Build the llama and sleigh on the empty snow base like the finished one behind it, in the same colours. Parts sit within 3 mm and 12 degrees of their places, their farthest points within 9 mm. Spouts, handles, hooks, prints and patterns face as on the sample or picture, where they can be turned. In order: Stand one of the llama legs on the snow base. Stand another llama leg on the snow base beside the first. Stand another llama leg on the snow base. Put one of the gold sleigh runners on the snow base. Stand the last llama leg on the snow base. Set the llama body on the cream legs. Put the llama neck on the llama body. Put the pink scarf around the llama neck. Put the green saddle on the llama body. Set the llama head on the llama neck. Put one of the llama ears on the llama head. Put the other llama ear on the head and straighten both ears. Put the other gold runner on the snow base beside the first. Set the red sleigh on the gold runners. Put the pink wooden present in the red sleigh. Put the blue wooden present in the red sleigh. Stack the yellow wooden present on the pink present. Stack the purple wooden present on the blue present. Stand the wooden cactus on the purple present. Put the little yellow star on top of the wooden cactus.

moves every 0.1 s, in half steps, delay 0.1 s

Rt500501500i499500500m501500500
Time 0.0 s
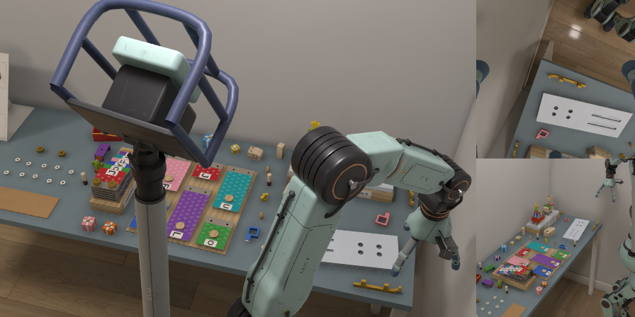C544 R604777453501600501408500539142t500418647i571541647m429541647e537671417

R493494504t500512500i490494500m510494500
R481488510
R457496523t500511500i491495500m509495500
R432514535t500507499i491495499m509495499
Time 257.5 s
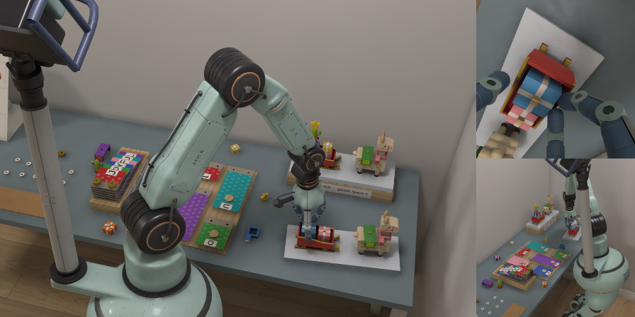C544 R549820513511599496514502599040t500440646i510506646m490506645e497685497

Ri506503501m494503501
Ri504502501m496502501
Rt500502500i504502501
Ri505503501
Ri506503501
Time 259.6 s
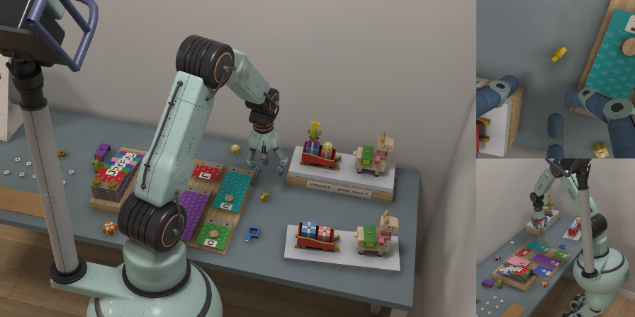C544 R515815567505600497409506541043t500449647i516510647m484509646e480690518

R443524599501434506500
R441526601501434506500
R441530601501434504500
R445532598503436505500
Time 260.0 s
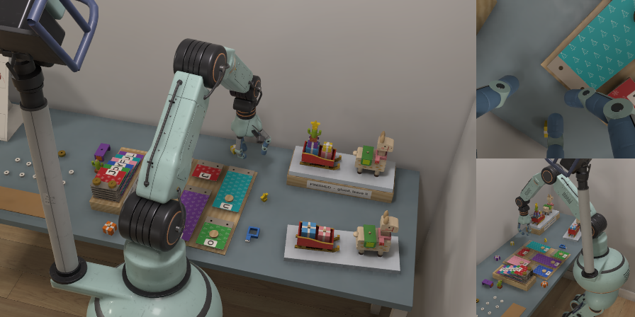C544 R503820587503600498400503498043t500449647i516510647m484509646e477697527

R450532589503442505500
R457534576501450504500
R474536547501468502500
R489534522502486500500
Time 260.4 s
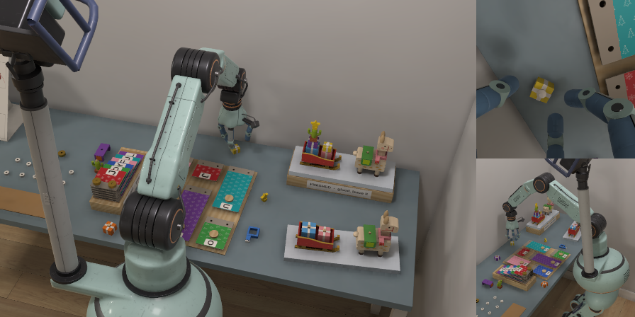C544 R492827605500600499409500458043t500449647i516510647m484509646e473710538

R496520507502496500500
hold
R500500500502500500500
hold
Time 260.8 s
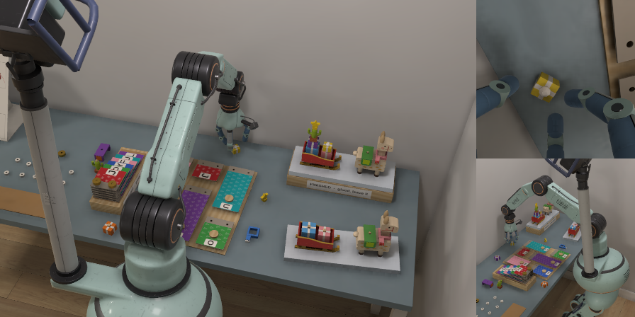C544 R491831606500600500411500455043t500449647i516510647m484509646e473714541

Rt500509500i497498500m503499500
hold
Rt500508500
hold
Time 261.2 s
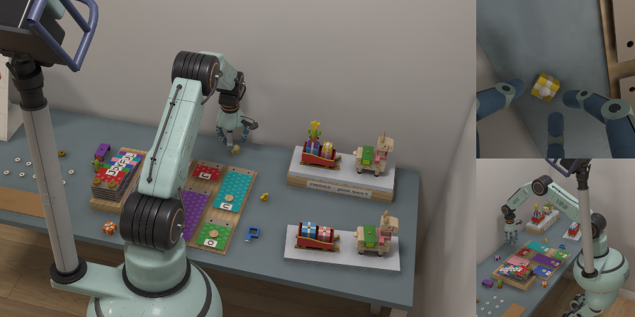C544 R491831606500600500411500455035t500457647i514508647m486509646e473714541

hold
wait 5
R500510498
R503522497
R503526497
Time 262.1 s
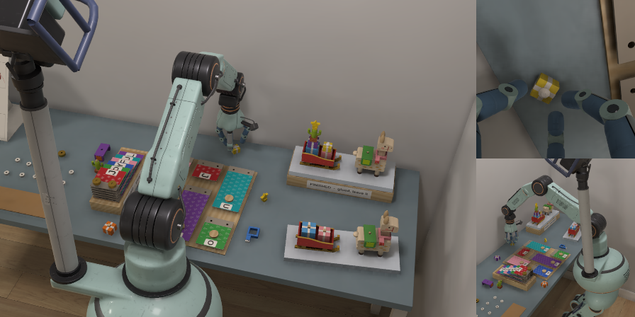C544 R491833606500600500411500455032t500459647i513508647m486508646e473715541

R500522498
R500514500
hold
hold
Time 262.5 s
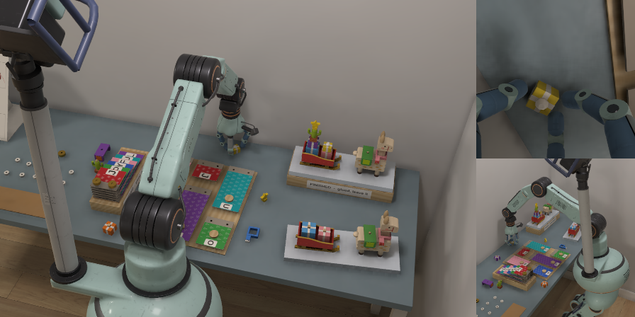C544 R492837606500600500411500455032t500459647i513508647m486508646e474717542

hold
Rt500505500i496498500m504498500
hold
Rt500505500i496497500m504497500
Rt500505500i496497500m504497500
Rt500505500i496497500m504497500
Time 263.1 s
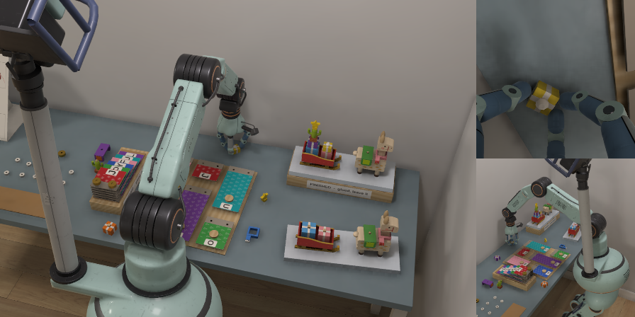C544 R492837606500600500411500455025t500463647i510506647m490506646e474717542

Rt500505500i495497500m504497500
Rt500500499i499500500m505497500
Rt500505498i495497497m504497497
Rt500511497i489493492m511493492
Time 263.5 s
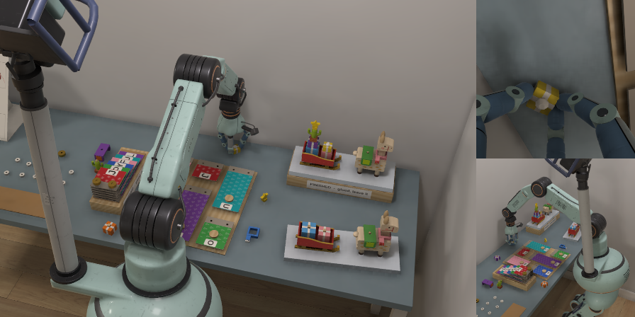C544 R492836606500600500411500455019t500465647i507505648m493504648e474717542

Rt500518495i482489487m516490487
Ri482489487m517489487
Ri482489487
hold
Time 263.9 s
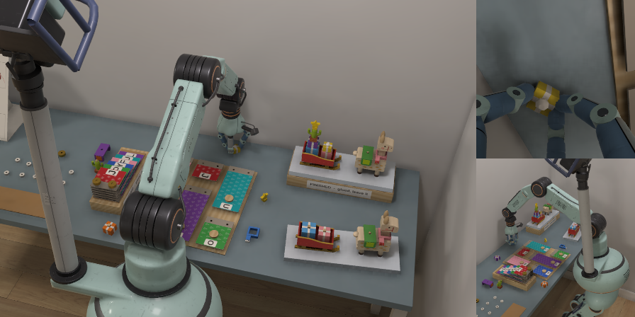C544 R492837606500600500411500455015t500467647i506504646m495504646e474717542

R500498498500502500500
R504484493500506500500
R511468482500512500500m517490488
R529464458498526500500
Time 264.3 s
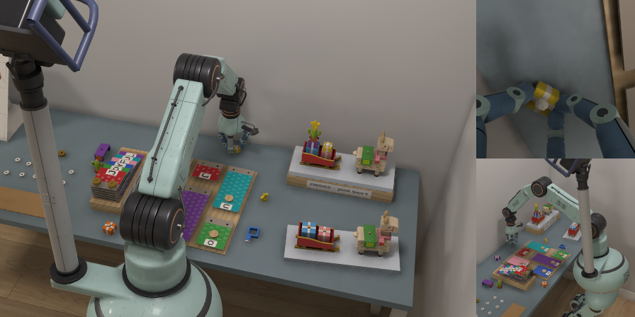C544 R492835605500600500410500457015t500467647i505504646m494504646e474716541

R547464433498542500500
R558466415498554500500
R564466404498562500500
R565466402498564500500
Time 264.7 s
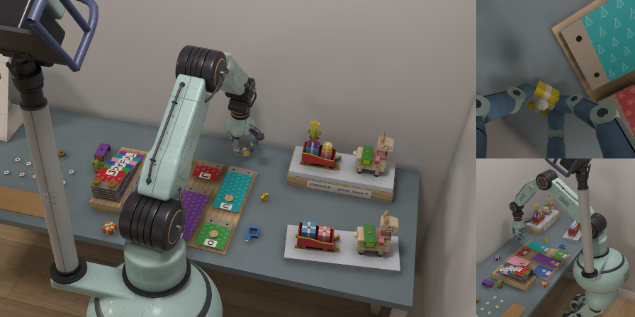C544 R503826589500600499400500491015t500467647i505504646m495504646e480702530

R564468406498562500500
R565470402498562501500
R567472403498562501500
R567472401498564500500
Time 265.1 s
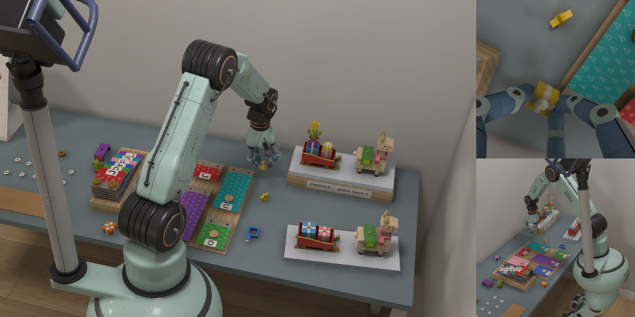C544 R518820568499600499407499538015t500467647i505504646m495504646e485693518

R567474401496564499500
R567476401496564499500
R567478401496564499500
R567480401496564499500
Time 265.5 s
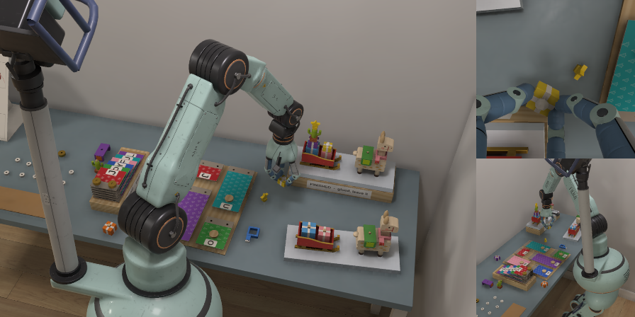C544 R533814546499600499436500577015t500467647i505504646m495504646e491687507

R565482402496562499500
R564484404496562499500
R567486401496564499500
R561494410496558499500
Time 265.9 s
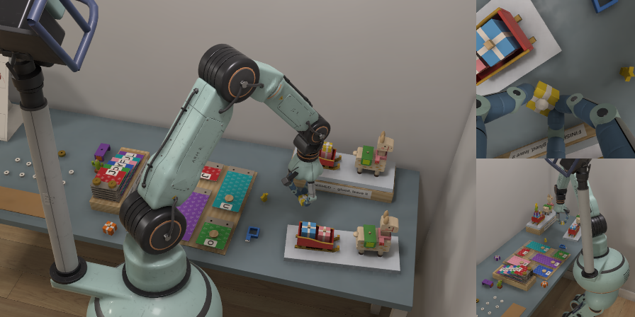C544 R546810527498600498474501597015t500467647i505504646m495504646e495685499

R556502421496552499500
R540514446499536498500
R523520466499522498500
R510514484498510500500
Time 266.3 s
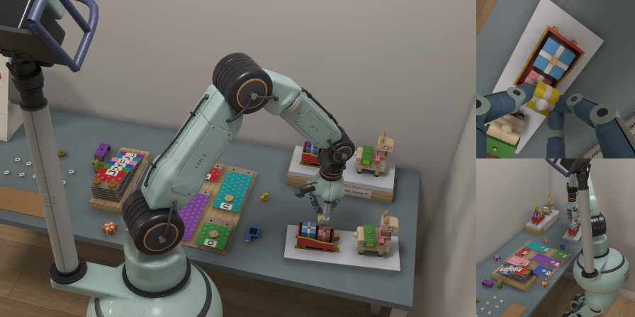C544 R558811511497600498511502599015t500467647i505504646m495504646e502686493

hold
hold
hold
R500502502
R498506501498498500500
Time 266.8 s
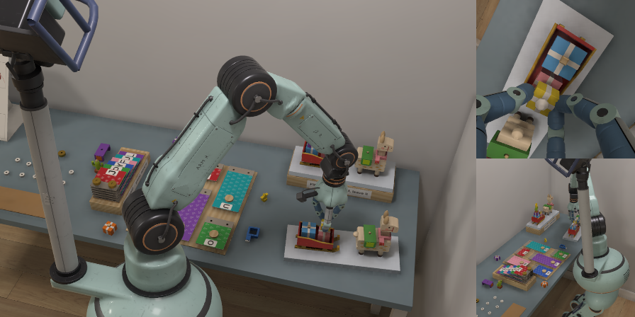C544 R559813509497600497516503599015t500467647i505504646m495504646e504688493

R498510500
R500510500
R500508500
R500508500
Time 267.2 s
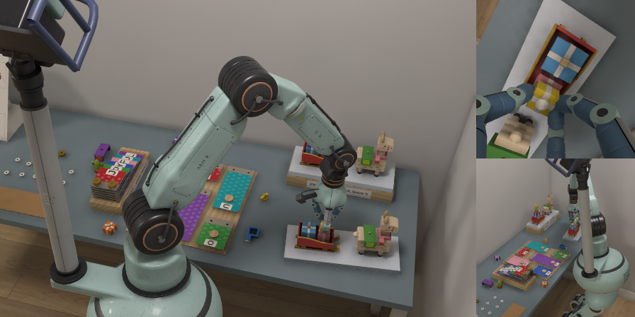C544 R559814509497600496515504599015t500467647i505504646m495504646e504688493

R500508500
R500508500
R500506500
R500506502
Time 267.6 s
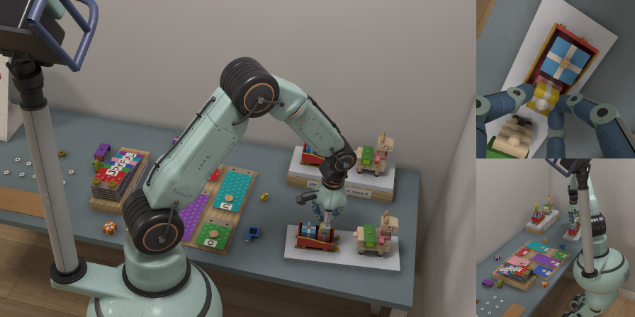C544 R559816509497600496515504599015t500467647i505504646m495504646e505689494

R501506502
R502508500
R500508500
R500510500
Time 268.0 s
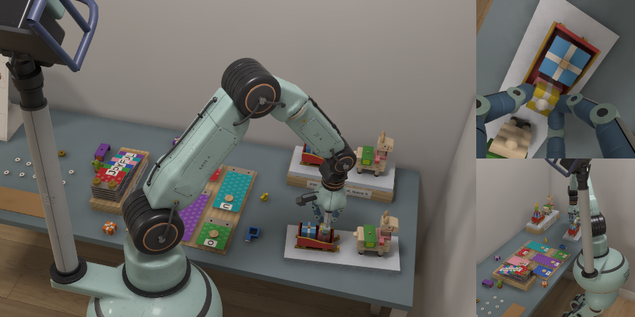C544 R559817509497600496515504599015t500467647i505504646m495504646e506690494

R500500500
hold
hold
hold
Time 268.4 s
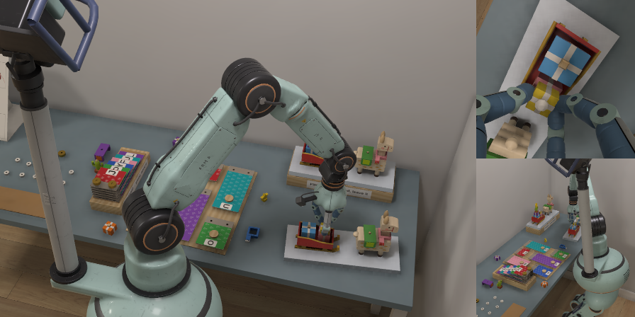C544 R559817509497600496515504599014t500467647i505504646m495504646e506690494

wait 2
Rt500512496i486492491m513492491
Rt500490500i504502500m496502500
hold
Rt500490500i504502500m496502500
Rt500495500i504502500m496503500
